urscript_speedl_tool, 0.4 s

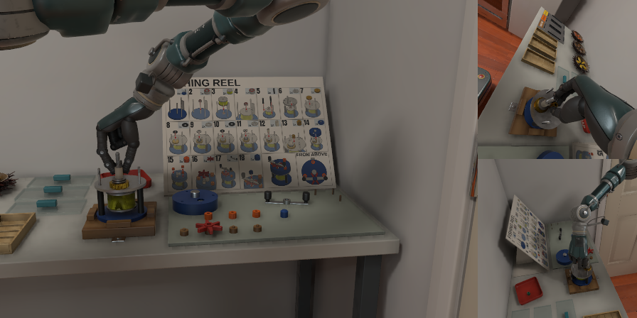R -228 241 846, 0 100 -1, -99 0 13, 5, tips 15 36 124, 23 57 125, 6 57 125, -10 43 58, -22 41 52. Base. Camera 361, 0 26 97, 100 -1 0

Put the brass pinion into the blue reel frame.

speedl(in_tool([0.000, -0.001, 0.008, 0.00, 0.00, 0.00]), a=5)
rq_move(255)
set_thumb([0.000, 0.000, 0.000])
set_index([0.000, 0.000, 0.000])
set_middle([0.000, 0.000, 0.000])
set_ring([0.000, 0.000, 0.000])
set_little([0.000, 0.000, 0.000])
set_base([0.000, 0.000, 0.000])
